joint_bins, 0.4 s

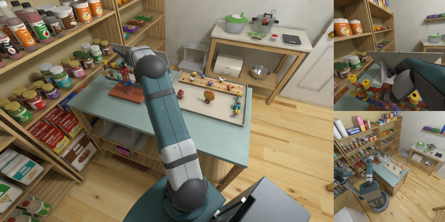R joints 19 47 71 6 60, 827 -221 250, 64 33 -70, 46 -89 0, 29, tips 16 17 124, 15 76 125, 6 44 73. Torso joints 687. Base. Head -40 49. Camera 0 122 776, 50 -43 -75, -64 -76 0

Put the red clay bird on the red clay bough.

137 109 136 139 121 75 128 128 128 128 128 128 128 127 128 128 128 128 128 128 128
